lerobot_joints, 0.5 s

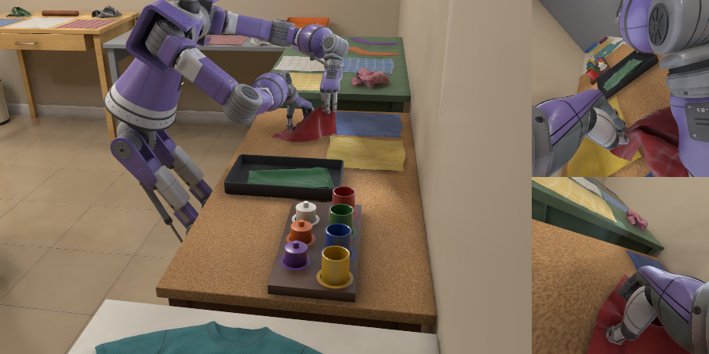R joints 82 21 -84 104 36 -59 37, 440 96 814, 1 1 -100, 64 77 1, 59, tips 14 7 124, 21 80 125, 4 82 125, -13 81 122. L joints 100 27 -78 75 103 -66 -52, 544 11 911, 0 0 -100, 5 100 0, 0, tips 15 -33 126, 22 -47 124, 8 -48 126, -12 -47 122. Torso joints 425. Base. Camera 660 -1805 1541, -16 88 -44, 99 17 -2
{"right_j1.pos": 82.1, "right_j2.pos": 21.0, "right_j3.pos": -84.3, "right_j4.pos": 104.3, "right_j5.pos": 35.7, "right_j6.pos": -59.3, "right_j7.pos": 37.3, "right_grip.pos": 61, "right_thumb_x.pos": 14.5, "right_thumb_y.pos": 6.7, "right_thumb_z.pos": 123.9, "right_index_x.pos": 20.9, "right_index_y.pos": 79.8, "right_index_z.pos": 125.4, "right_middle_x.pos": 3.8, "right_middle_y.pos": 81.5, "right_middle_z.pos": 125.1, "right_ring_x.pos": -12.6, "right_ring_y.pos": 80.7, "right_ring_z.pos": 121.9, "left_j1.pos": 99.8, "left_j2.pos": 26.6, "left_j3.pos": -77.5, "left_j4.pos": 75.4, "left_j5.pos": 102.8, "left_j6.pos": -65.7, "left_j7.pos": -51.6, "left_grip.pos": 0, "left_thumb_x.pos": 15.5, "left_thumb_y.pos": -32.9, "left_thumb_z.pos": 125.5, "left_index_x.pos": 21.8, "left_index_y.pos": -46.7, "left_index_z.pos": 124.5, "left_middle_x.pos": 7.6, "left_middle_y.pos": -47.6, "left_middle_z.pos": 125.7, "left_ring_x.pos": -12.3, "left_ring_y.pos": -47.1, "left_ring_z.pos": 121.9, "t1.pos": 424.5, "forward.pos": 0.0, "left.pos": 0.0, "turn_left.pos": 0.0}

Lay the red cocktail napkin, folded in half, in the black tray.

{"right_j1.pos": 81.7, "right_j2.pos": 21.2, "right_j3.pos": -84.4, "right_j4.pos": 104.1, "right_j5.pos": 35.0, "right_j6.pos": -58.6, "right_j7.pos": 37.4, "right_grip.pos": 40, "right_thumb_x.pos": 15.5, "right_thumb_y.pos": 8.7, "right_thumb_z.pos": 123.9, "right_index_x.pos": 20.9, "right_index_y.pos": 70.0, "right_index_z.pos": 125.6, "right_middle_x.pos": 3.7, "right_middle_y.pos": 71.2, "right_middle_z.pos": 125.1, "right_ring_x.pos": -12.6, "right_ring_y.pos": 68.5, "right_ring_z.pos": 121.9, "left_j1.pos": 99.9, "left_j2.pos": 26.5, "left_j3.pos": -77.5, "left_j4.pos": 75.0, "left_j5.pos": 102.9, "left_j6.pos": -65.8, "left_j7.pos": -51.8, "left_grip.pos": 0, "left_thumb_x.pos": 18.9, "left_thumb_y.pos": -68.8, "left_thumb_z.pos": 109.0, "left_index_x.pos": 18.2, "left_index_y.pos": -29.5, "left_index_z.pos": 116.1, "left_middle_x.pos": 4.7, "left_middle_y.pos": -37.1, "left_middle_z.pos": 120.3, "left_ring_x.pos": -12.3, "left_ring_y.pos": -47.7, "left_ring_z.pos": 121.9, "t1.pos": 424.3, "forward.pos": 0.0, "left.pos": 0.0, "turn_left.pos": 0.0}
